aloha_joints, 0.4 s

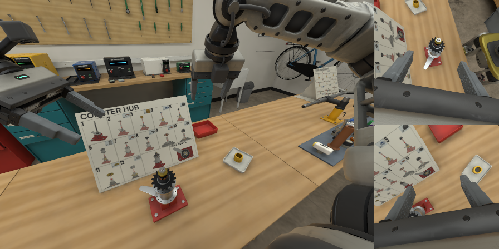R joints 136 58 -105 116 -80 96 75, 413 -263 338, 37 -14 -92, -35 -94 0, 81. L joints 99 39 -75 92 -44 83 -54, 401 45 335, -29 -66 -69, -92 40 0, 80. Torso joints 433. Base. Camera 119 -41 475, 74 -38 -56, -45 -89 0
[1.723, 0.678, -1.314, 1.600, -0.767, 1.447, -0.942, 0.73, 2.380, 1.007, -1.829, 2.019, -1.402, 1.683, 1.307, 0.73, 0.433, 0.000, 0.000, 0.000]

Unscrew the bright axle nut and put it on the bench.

[1.475, 0.747, -1.324, 1.709, -0.793, 1.262, -1.088, 0.73, 2.305, 0.847, -1.841, 2.073, -1.273, 1.607, 1.590, 0.33, 0.434, 0.000, 0.000, 0.000]
